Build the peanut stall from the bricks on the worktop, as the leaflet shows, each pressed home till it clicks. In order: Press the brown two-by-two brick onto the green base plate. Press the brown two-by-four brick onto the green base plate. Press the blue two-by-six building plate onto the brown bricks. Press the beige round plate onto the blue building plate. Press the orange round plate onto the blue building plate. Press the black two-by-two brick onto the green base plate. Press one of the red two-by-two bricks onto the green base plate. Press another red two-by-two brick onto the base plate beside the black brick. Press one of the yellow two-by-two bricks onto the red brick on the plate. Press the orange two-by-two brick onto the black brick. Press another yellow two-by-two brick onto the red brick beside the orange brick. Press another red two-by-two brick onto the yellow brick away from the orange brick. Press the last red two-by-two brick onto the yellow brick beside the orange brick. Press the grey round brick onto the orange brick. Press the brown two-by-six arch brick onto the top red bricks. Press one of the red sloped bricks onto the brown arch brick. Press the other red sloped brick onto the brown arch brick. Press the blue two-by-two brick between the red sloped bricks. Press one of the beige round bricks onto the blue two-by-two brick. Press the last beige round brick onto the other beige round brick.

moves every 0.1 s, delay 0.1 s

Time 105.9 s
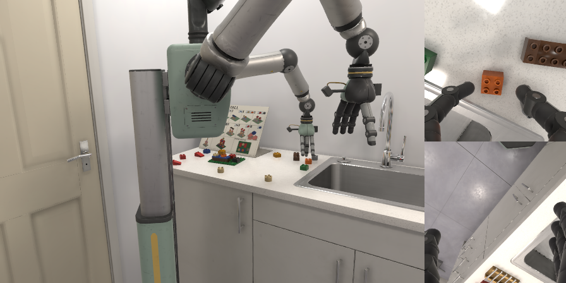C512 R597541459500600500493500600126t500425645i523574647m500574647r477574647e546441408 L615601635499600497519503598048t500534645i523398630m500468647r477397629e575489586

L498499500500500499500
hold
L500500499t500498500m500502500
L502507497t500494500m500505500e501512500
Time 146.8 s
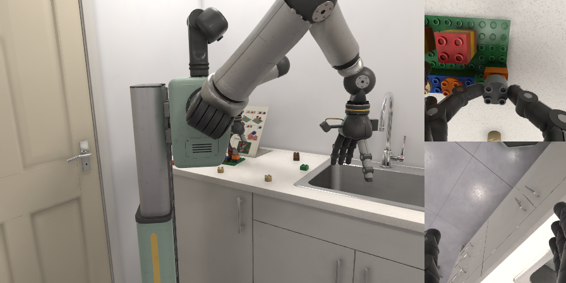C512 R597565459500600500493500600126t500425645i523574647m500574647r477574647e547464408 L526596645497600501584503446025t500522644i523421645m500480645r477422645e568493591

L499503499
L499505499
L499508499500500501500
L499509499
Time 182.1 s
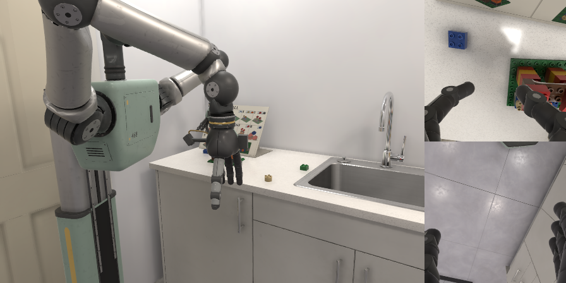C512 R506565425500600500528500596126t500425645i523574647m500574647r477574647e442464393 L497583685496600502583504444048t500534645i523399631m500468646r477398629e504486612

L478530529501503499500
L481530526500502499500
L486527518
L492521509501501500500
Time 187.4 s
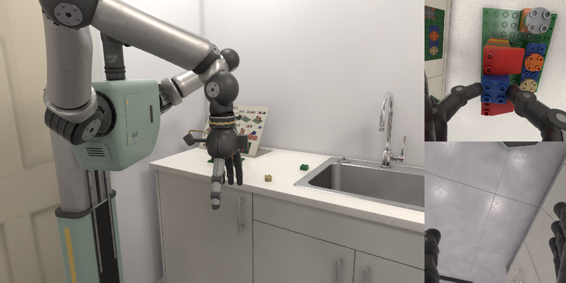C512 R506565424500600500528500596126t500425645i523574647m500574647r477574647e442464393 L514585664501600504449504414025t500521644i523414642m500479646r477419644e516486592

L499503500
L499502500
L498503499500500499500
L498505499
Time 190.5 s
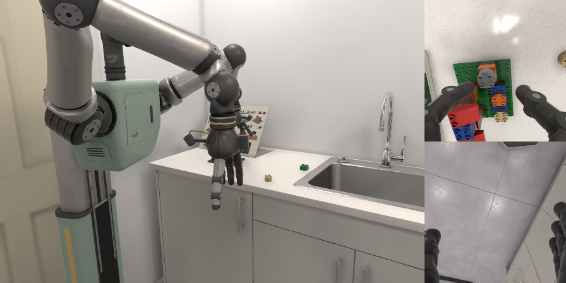C512 R506565424500600500528500596126t500425645i523574647m500574647r477574647e442464393 L528582635502600503432504427048t500533645i523399631m500468647r477398629e520484564

L521508452500510500500
L521508452499510500500
L520509453499510500500i500498498
L521511452500510500500
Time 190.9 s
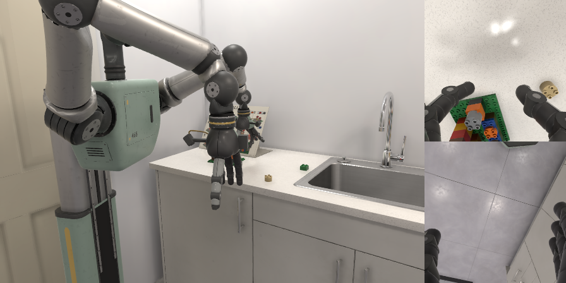C512 R506565424500600500528500596126t500425645i523574647m500574647r477574647e442464393 L537586615502600503422504438048t500534645i523399631m500468647r477398629e519486546

L520511453500510500500e492507466
L520512454499510500500e492507471
L520513455499510500500e492509473
L520517456500510500500e493513474
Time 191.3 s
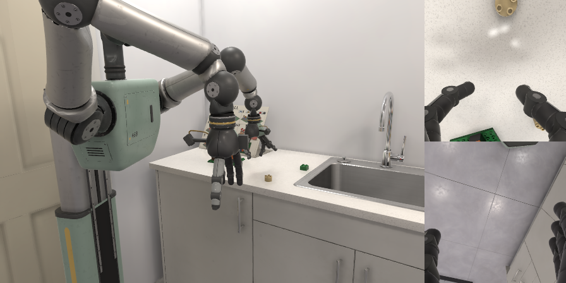C512 R506565424500600500528500596126t500425645i523574647m500574647r477574647e442464393 L546591594503600502413503451048t500534645i523399631m500468647r477397629e516489530

L519519458500509500500e494514477
L513519469500506499500
L507516482499504499500
L502510493
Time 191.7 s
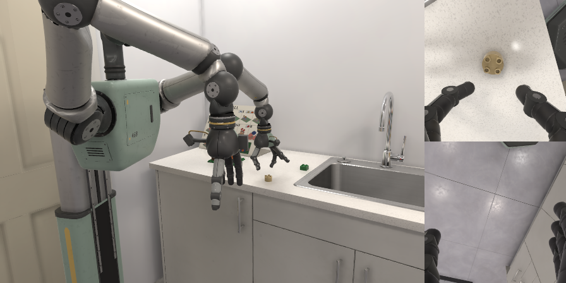C512 R506565424500600500528500596126t500425645i523574647m500574647r477574647e442464393 L554599576503600502408503462048t500534645i523399631m500468647r477397629e513495521

hold
hold
hold
L500499500
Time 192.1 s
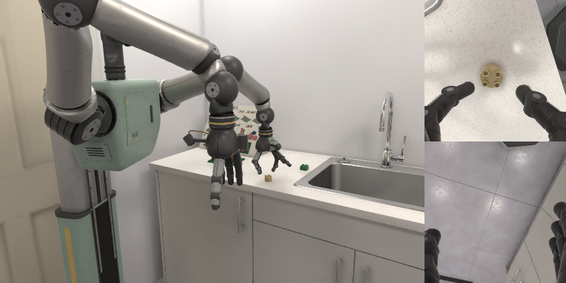C512 R506565424500600500528500596126t500425645i523574647m500574647r477574647e442464393 L555602574503600501407503463048t500534645i523399631m500468647r477397629e513497520

hold
L501503500t500496500i500498498m500504500
L504510500t500495500m500505500
L504514499t500495500m500505500
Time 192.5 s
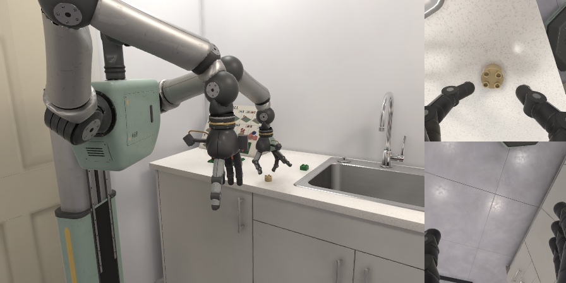C512 R506565424500600500528500596126t500425645i523574647m500574647r477574647e442464393 L556603574503600501407503463047t500533645i523399631m500469647r477397629e513497520

L501513500t500495500m500505500
L500509500t500495500m500505500
L499505501t500495500m500505500
Lt500495500m500505500
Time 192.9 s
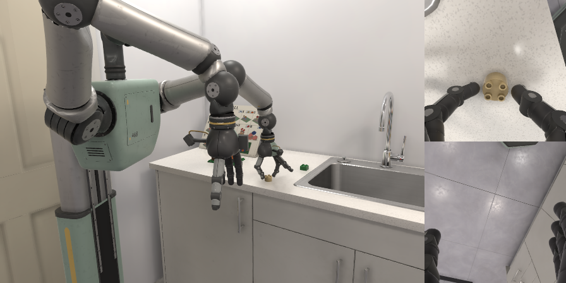C512 R506565424500600500528500596126t500425645i523574647m500574647r477574647e442464393 L557608574503600501407503463035t500527645i523400632m500475647r477397629e515500521

Lt500495500m500505500
Lt500499500m500501500
Lt500490496i500499499m500516494r500503502
Lt500480491i500502502m500531485r500506505
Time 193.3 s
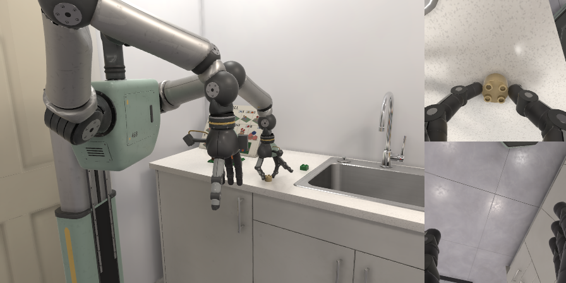C512 R506565424500600500528500596126t500425645i523574647m500574647r477574647e442464393 L557609574503600501407503463029t500524645i523400632m500478647r477398629e515501521

Lt500472487i500505504m500540477r500506505
Lt500474488i500507505m500539478r500506505
L499499501t500474488i500507505m500540478r500506505
Li500507505r500507505
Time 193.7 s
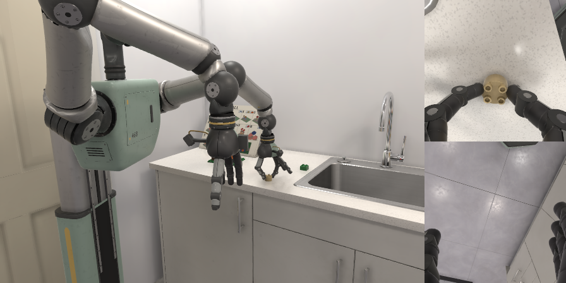C512 R506565424500600500528500596126t500425645i523574647m500574647r477574647e442464393 L557609574503600501407503463025t500522644i523407637m500480646r477405635e515501521

Li500507504r500507504
Li500506504r500507504
Lr500507504
L498498503i500504502r500507504
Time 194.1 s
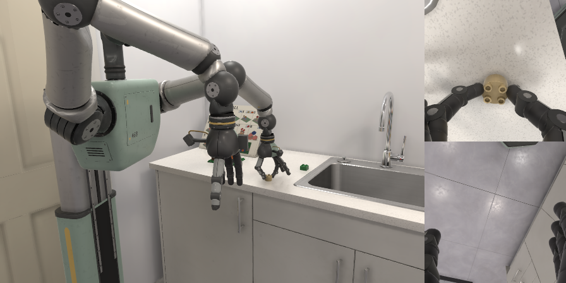C512 R506565424500600500528500596126t500425645i523574647m500574647r477574647e442464393 L557609574503600501407503463025t500522644i523414641m500480646r477413640e515501521

L494490511500498500500i500502501r500507504
L489482521500496500500
L484478533500493500500i500502501r500504502e504485517
L480478541500491500500e506484523
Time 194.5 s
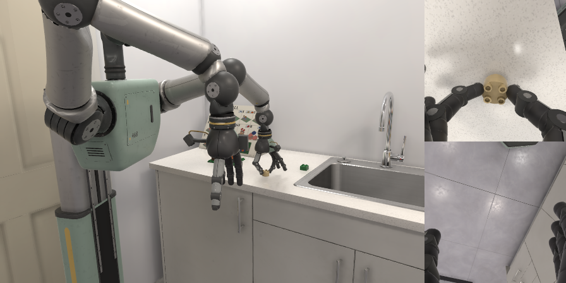C512 R506565424500600500528500596126t500425645i523574647m500574647r477574647e442464393 L554604580503600501409503459025t500522644i523416643m500480646r477420644e515499523

L478479546500491500500e507486527
L478481546500491500500e507488529
L477482547500490500500
L477482547500490500500
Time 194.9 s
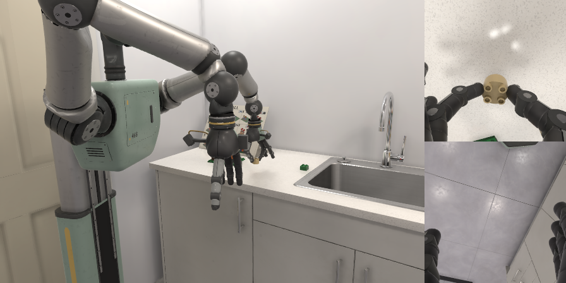C512 R506565424500600500528500596126t500425645i523574647m500574647r477574647e441464393 L545595600503600502415503447024t500522644i523418644m500480646r477422645e518492534

L477483546500491500500
L477484547500490500500
L477484547500490500500e502490538
L477484546501491500500e499489538
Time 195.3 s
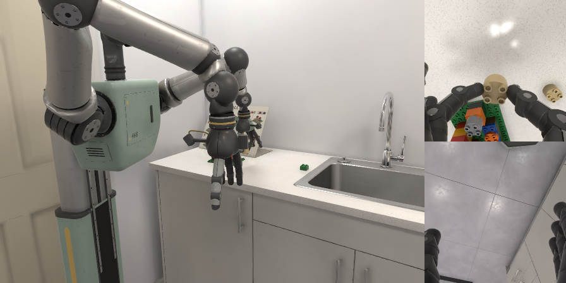C512 R506565424500600500528500596126t500425645i523574647m500574647r477574647e441464393 L535588620503600502424503435024t500522644i523418644m500480646r477422645e521488549

L477484546501490500500
L477485546500490500500
L477486547500490500500
L477487546501491500500
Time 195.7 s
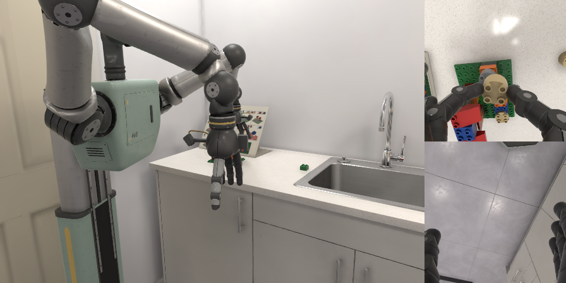C512 R506565424500600500528500596126t500425645i523574647m500574647r477574647e442464393 L526581641503600502435503424024t500522644i523418644m500480646r477422645e520483567

L477488547501490500500
L478490545500490499500
L482496535500493499500e489497533
L487501523501495500500e493500521
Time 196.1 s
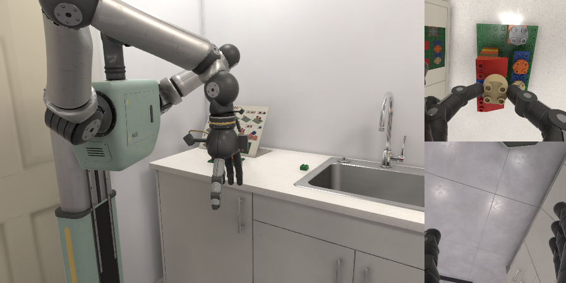C512 R506565425500600500528500596126t500425645i523574647m500574647r477574647e442464393 L517577661503600503446504416024t500522644i523418644m500480646r477422645e516482586

L493503510
L498502502
hold
L499499499
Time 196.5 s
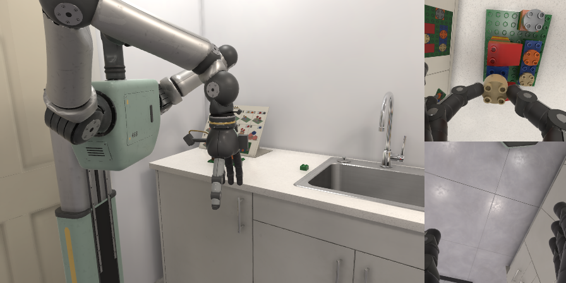C512 R506565424500600500528500596126t500425645i523574647m500574647r477574647e442464393 L515578665502600504449504414024t500522644i523418644m500480646r477422645e514482591

hold
hold
hold
L499499499
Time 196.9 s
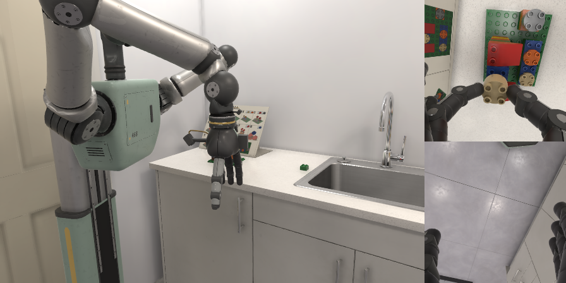C512 R506565425500600500528500596126t500425645i523574647m500574647r477574647e442464393 L515578665502600504449504414024t500522644i523418644m500480646r477422645e514482591

L499499498
hold
L499499498
hold
hold
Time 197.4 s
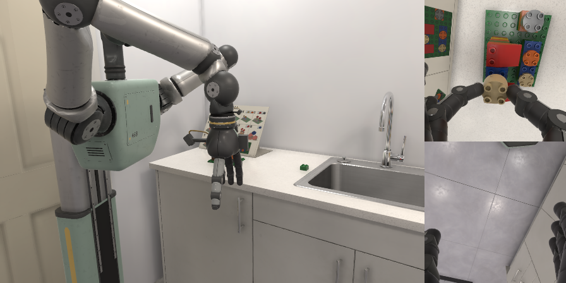C512 R506565424500600500528500596126t500425645i523574647m500574647r477574647e442464393 L515579665502600504449504414024t500522644i523418644m500480646r477422645e514482591

hold
L499503499
L500508499
L500508499
L499504499
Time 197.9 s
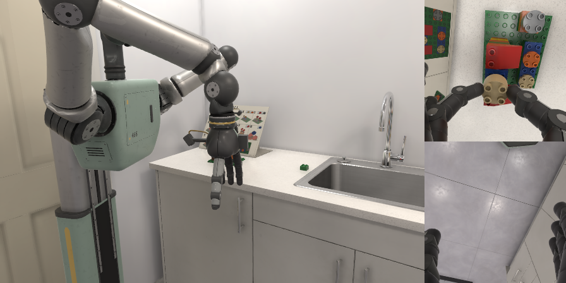C512 R506565424500600500528500596126t500425645i523574647m500574647r477574647e442464393 L515580665502600504449504414024t500522644i523418644m500480646r477422645e515483591

L499502499
L499503499
L499505499501500499500
L499507499
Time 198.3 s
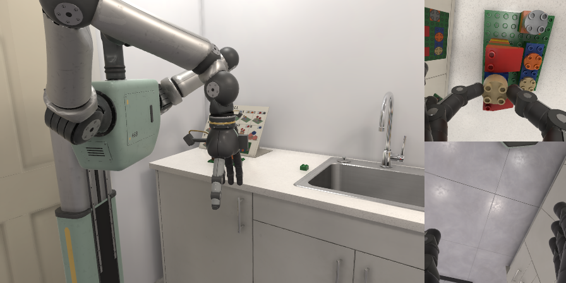C512 R506565424500600500528500596126t500425645i523574647m500574647r477574647e442464393 L515582665502600504449504414024t500522644i523418644m500480646r477422645e515484591

L499508499
L498508500500500500500
L499507500
hold
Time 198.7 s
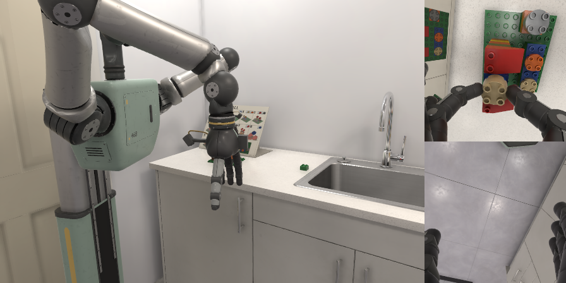C512 R506565424500600500528500596126t500425645i523574647m500574647r477574647e442464393 L515583664503600505449506414024t500521643i523418644m500479646r477422645e516485591

L499504500
L499501500
hold
hold
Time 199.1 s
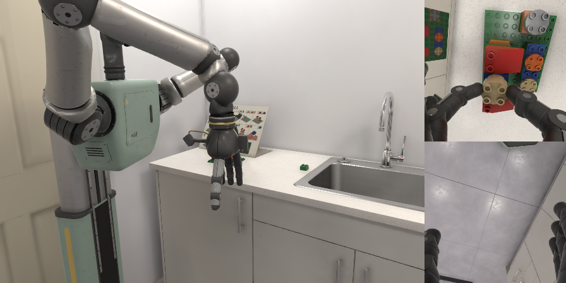C512 R506565424500600500528500596126t500425645i523574647m500574647r477574647e442464393 L515583664503600505449506414024t500521643i523418644m500479646r477422645e516485591

hold
L499501500t500481493i500501500m500531486
L499500500t500493498m500512497
Lt500501500i500499500m500500501
L499500499i500499500m500499500
hold
L499498500t500500499m500500499
L498493500t500503500m500498500
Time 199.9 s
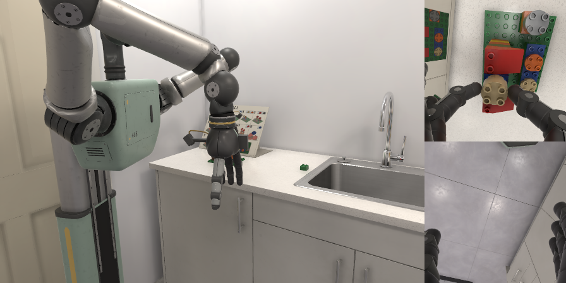C512 R506565424500600500528500596126t500425645i523574647m500574647r477574647e442464393 L515583664503600505449506414029t500523644i523418644m500477647r477422645e516485591

L498487498t500508500i500493496m500493499r500492496
L497481489500498500500t500511501i500489493m500491500r500486492
L495479479499494500500t500508501i500489493m500493500r500481488
L493484463499490500500t500504501i500489492r500487491e501485465
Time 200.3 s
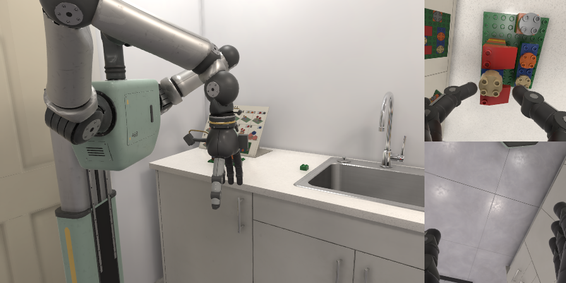C512 R506565425500600500528500596126t500425645i523574647m500574647r477574647e442464393 L515578662503600505451506413043t500531644i523411640m500470646r477412640e515483588

L490494451499486501500i500490492r500489492e504489454
L489502445499485501500i500492493e506495450
L490507446499485501500i500494495r500496496e505499452
L490512446499484500500e502501454
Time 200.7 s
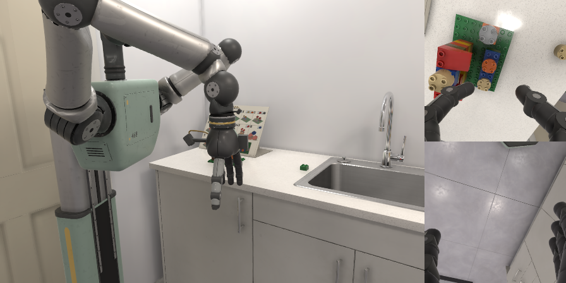C512 R506565424500600500528500596126t500425645i523574647m500574647r477574647e442464393 L511576641501600505469505405048t500533645i523400631m500468646r477399630e517478571

L490515448499485500500r500499499
L490520451499486500500
L490526454499487500500r500497498
L492535461499489500500r500496496
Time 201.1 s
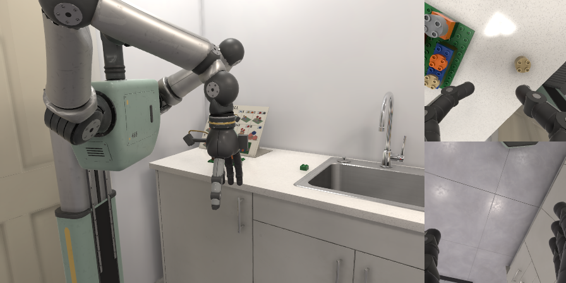C512 R506565424500600500528500596126t500425645i523574647m500574647r477574647e442464393 L507584619501600504491504400048t500533645i523397629m500468646r477400632e517480551

L494540470499491501500r500498498e508524484
L497536483499495500500
L498527493499498500500
L498514499
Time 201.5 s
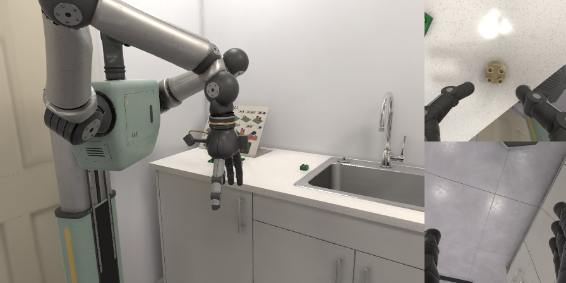C512 R506565424500600500528500596126t500425645i523574647m500574647r477574647e442464393 L505600608500600503502503400048t500533645i523397629m500468646r477398629e520489544

L499503500
hold
L499499500
hold
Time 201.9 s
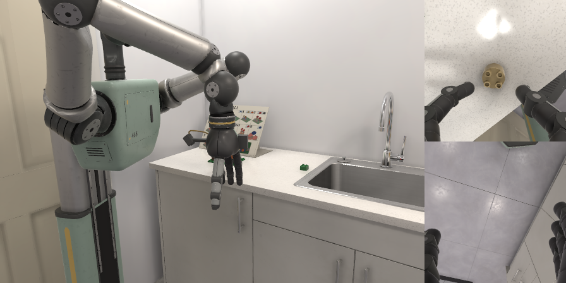C512 R506565424500600500528500596126t500425645i523574647m500574647r477574647e442464393 L505602608500600503502503400048t500533645i523397629m500468646r477398629e522492544

hold
L499500501
L499500502
hold
hold
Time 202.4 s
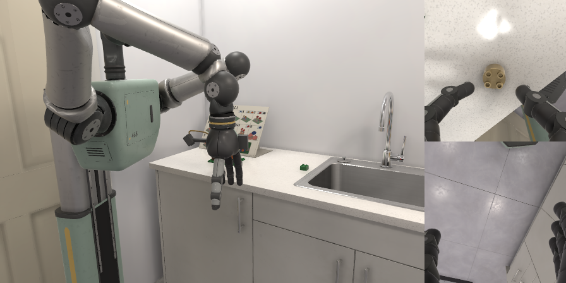C512 R506565424500600500528500596126t500425645i523574647m500574647r477574647e442464393 L505602608500600503502503400048t500533645i523397629m500468646r477398629e522492545

hold
L501507502t500497500m500503500
L502514503t500495500m500504500
L502514502m500504500
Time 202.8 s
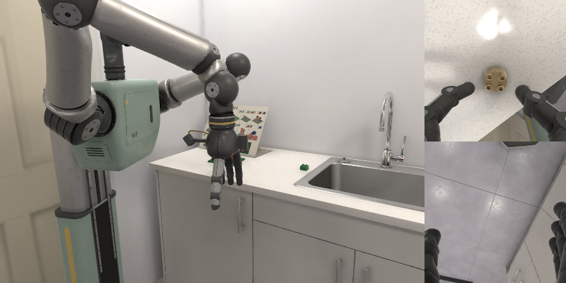C512 R506565424500600500528500596126t500425645i523574647m500574647r477574647e442464393 L506604609500600503502503400046t500532645i523397629m500469646r477398629e522493545

L500510501t500495500m500504500
L499506500t500495500m500504500
L499503500t500495500m500504500
L499500500t500495500m500504500
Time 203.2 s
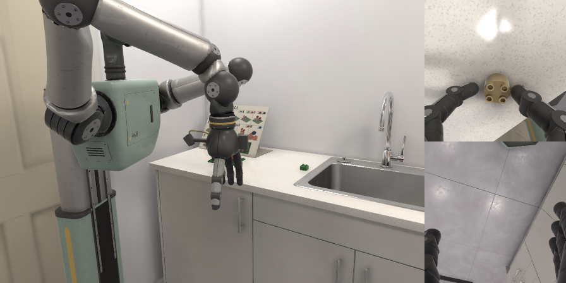C512 R506565424500600500528500596126t500425645i523574647m500574647r477574647e442464393 L506608609500600503502503400035t500527645i523397629m500474646r477398629e524497547

Lt500495500m500504500
Lt500495500m500504500
Lt500499500m500501500
Lt500490497i500502502m500516495r500503502
Lt500480492i500505505m500531486r500506505
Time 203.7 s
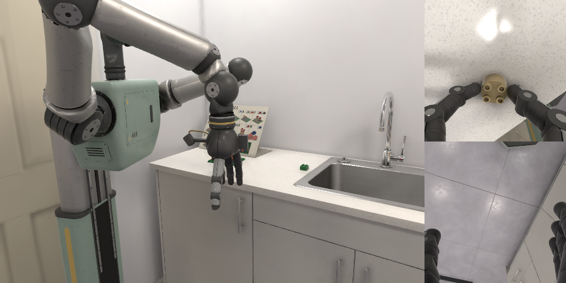C512 R506565424500600500528500596126t500425645i523574647m500574647r477574647e442464393 L506608609500600503502503400029t500523645i523397629m500476647r477398629e524497547

Lt500473487i500506505m500540478r500506505
Li500507505m500538479r500506505
Lt500473487i500506505m500539479r500506505
Li500507505r500507505
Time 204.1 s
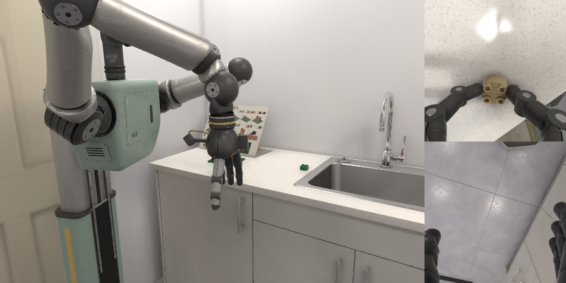C512 R506565424500600500528500596126t500425645i523574647m500574647r477574647e442464393 L506608609500600503502503400025t500521644i523404634m500479646r477404634e524497547

Li500507504r500507504
Li500506504r500507504
L499492501i500507504r500507504
L499480503500501500500i500507504r500507504
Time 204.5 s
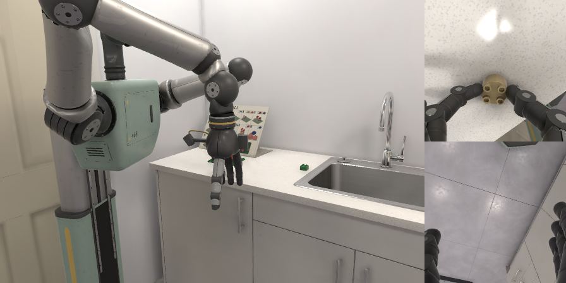C512 R506565424500600500528500596126t500425645i523574647m500574647r477574647e442464393 L506608609500600503502503400024t500521644i523412640m500479646r477412640e524497547

L500468508500503500500i500505503r500507504
L501461517500505500500i500504502e490472505
L502460526500507500500
L503463533500509500500
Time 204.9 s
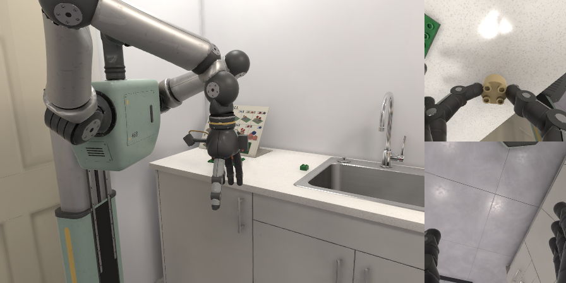C512 R506565424500600500528500596126t500425645i523574647m500574647r477574647e442464393 L507596613500600503498503400024t500521644i523418644m500479646r477420644e521489547

L504468537500510500500i500502501r500501500
L505471541500512500500
L506474542500512499500
L506477543500512499500e494489535
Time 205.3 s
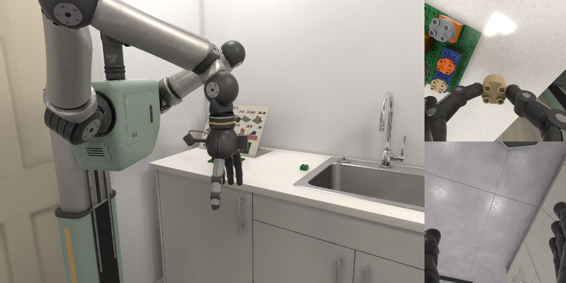C512 R506565424500600500528500596126t500425645i523574647m500574647r477574647e442464393 L509582628500600503483503402024t500521644i523420645m500479646r477422645e519481558

L505479545500513500500e493491537
L505480545501513500500e492494537
L506484545501513500500
L506488546501513499500
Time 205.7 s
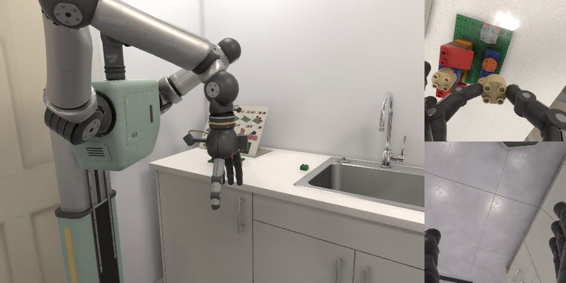C512 R506565424500600500528500596126t500425645i523574647m500574647r477574647e442464393 L512573647501600503465503407024t500521644i523421645m500479646r477422645e516477575

L505496539500511499500
L502506525500507499500
L501510512501504500500
L500507503
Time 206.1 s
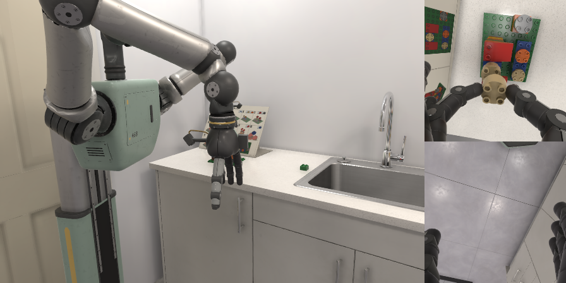C512 R506565425500600500528500596126t500425645i523574647m500574647r477574647e442464393 L515572664502600502450503413024t500521644i523421645m500479646r477422645e512479590

hold
L498500498
hold
hold
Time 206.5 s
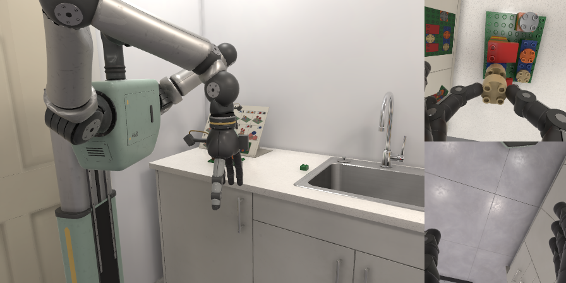C512 R506565424500600500528500596126t500425645i523574647m500574647r477574647e442464393 L515574665502600503449503414024t500521644i523421645m500479646r477422645e513480591

hold
L500504499
L500509498501500500500
L500508498
